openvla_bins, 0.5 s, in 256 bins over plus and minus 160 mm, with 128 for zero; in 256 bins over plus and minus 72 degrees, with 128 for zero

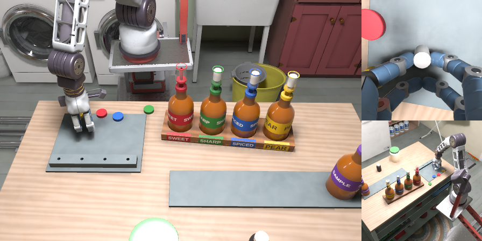R -320 15 1107, -1 69 73, 27 70 -66, 16, tips 19 -15 146, 18 17 146, -18 7 143, -18 -6 142. Base. Camera 862, 1 -68 -73

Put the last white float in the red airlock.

158 89 89 128 128 128 2 128 129 128 128 128 128 128 128 128 128 128 128 128 128 128
